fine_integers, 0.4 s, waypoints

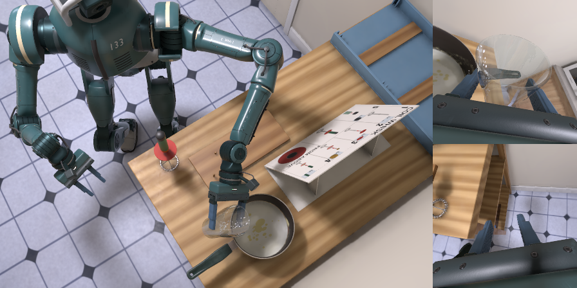R 493 -39 91, 39 48 -78, 77 -64 -1, 45. L 640 365 175, 90 -13 -42, 11 -86 50, 82. Base. Camera 806 316 1331, -33 3 -94, 4 100 1
49288,-3899,9061,-24653,-11468,-8570,4486,64025,36480,17516,23123,5188,14137,8179,0,0,0

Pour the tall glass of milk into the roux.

49264,-3920,9034,-24653,-11466,-8569,4486,63195,35871,19227,25387,3378,15681,7399,-18,-1,0
